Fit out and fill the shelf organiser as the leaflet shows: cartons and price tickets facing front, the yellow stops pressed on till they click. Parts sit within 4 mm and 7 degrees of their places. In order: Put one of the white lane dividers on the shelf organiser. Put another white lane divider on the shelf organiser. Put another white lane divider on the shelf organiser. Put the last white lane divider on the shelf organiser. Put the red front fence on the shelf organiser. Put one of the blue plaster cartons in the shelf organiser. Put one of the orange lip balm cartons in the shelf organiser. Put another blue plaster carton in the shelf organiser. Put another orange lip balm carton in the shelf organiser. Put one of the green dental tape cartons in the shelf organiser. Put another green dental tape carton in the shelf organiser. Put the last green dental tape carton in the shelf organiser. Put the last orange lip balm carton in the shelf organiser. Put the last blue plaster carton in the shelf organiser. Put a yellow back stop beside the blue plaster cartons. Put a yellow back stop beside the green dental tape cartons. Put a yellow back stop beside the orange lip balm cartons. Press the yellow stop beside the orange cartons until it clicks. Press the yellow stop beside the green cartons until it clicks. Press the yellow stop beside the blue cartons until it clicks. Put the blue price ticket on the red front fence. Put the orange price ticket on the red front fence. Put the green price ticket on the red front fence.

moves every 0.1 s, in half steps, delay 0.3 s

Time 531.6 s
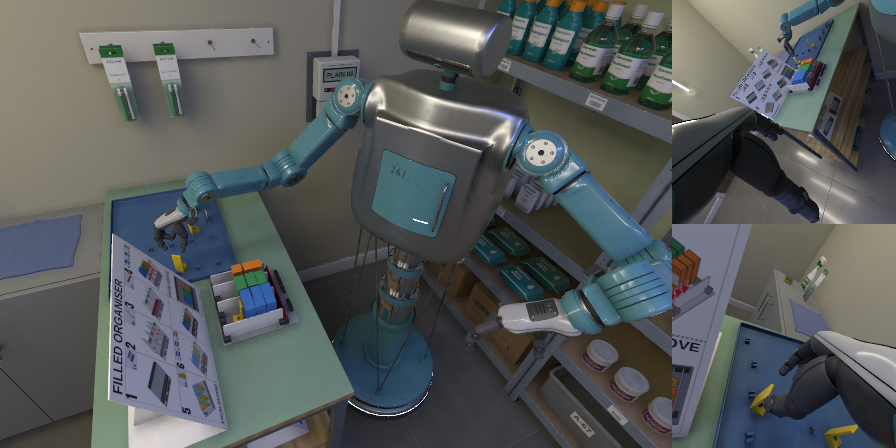C540 R391688440499599486401501511022t515522624i515572625m507544574e470649494 L580639335500600500598500482096t515512623i521394624m504394625e656618366

hold
R503518501
R503534501
R503538501501500502500
R501530502
R500518500
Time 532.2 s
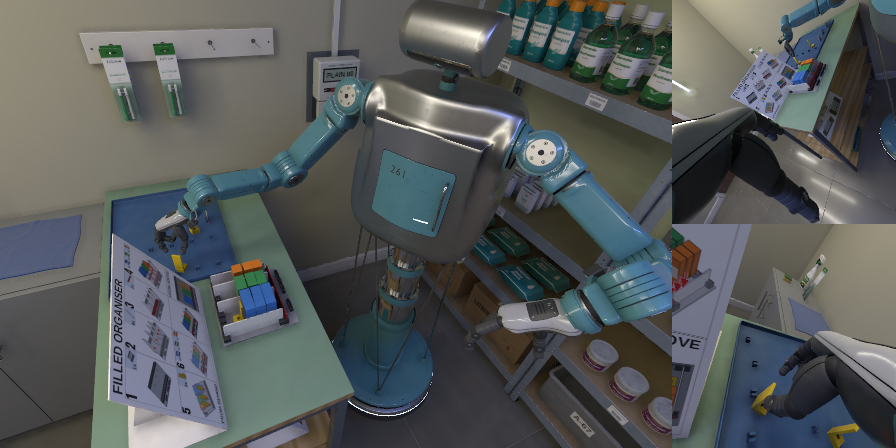C540 R391691440499599486401501511022t515522624i515572625m507544574e471649493 L580639335500600500598500482096t515512623i521394624m504394625e656618366

hold
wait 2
Rt500505500i500495500
hold
Rt500505500i500495500
Rt500505500i500495500
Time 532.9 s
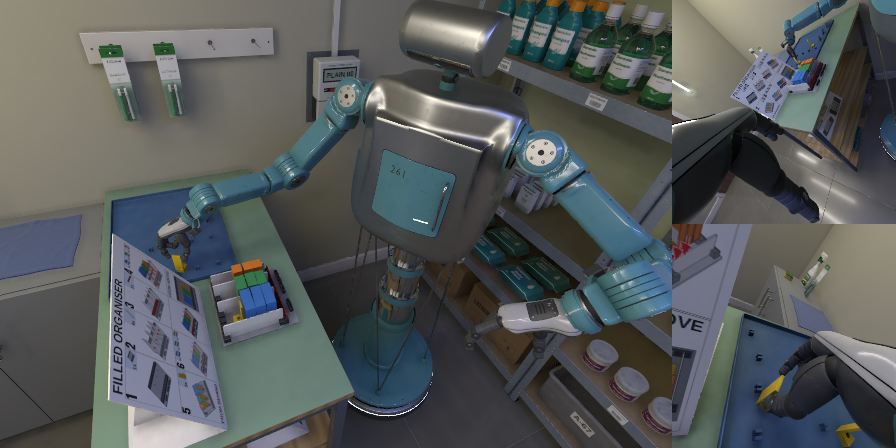C540 R391696440498599487401500511022t515522624i515572625m507544574e472650493 L580639335500600500598500482096t515512623i521394624m504394625e656618366

Rt500504500i500495500
Rt500504500i500495500
Rt500504499i500496499m500500499
Rt500509497i501491497m500500497
Rt501513496i502487496
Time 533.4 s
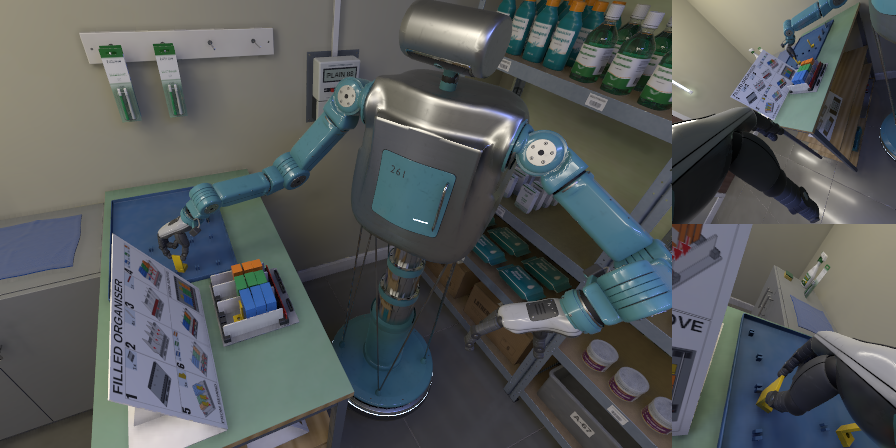C540 R391696440498599487401500511012t515528625i515566626m507544574e472650493 L580639335500600500598500482096t515512623i521394624m504394625e656618366

Ri502488496m500500497
Rt501514496i502487496m500500497
Rm500500497
Rm500500497
hold
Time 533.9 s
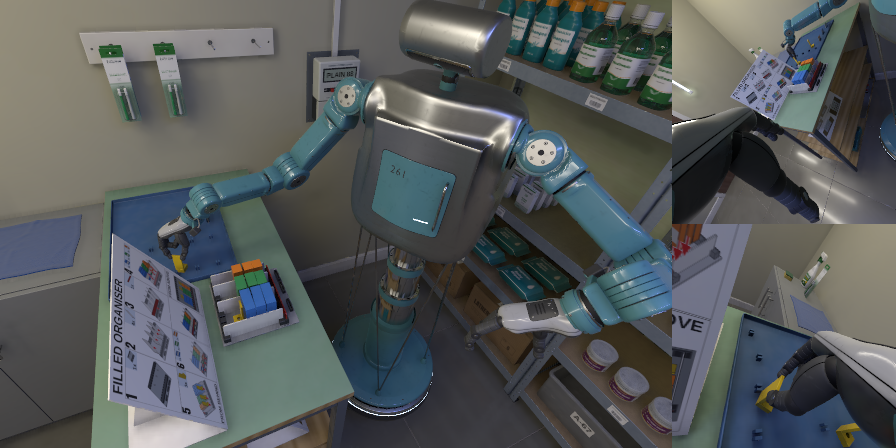C540 R391696440498599487401500511011t515529624i516565625m507544571e472650493 L580639335500600500598500482096t515512623i521394624m504394625e656618366

Rt501513497m500500497
R500490500
R502470499500498500500
R514452492498480501500m500500497
R533444476497452499500
R548448465497430499500
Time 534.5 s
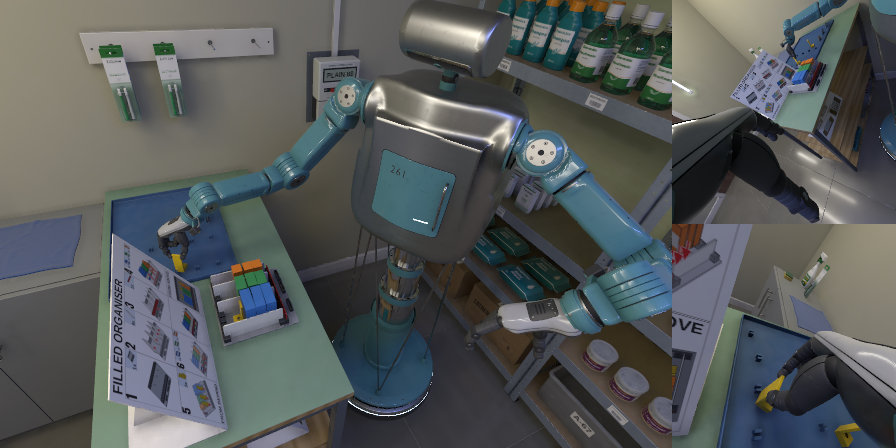C540 R391695440498599487401500511011t515529624i516564625m507544566e472650493 L580639335500600500598500482096t515512623i521394624m504394625e656618366

R558458458497416497500m500501498
R561468455497410497500
R563474454497408497500
R563476454496408495500
R562478452496410495500
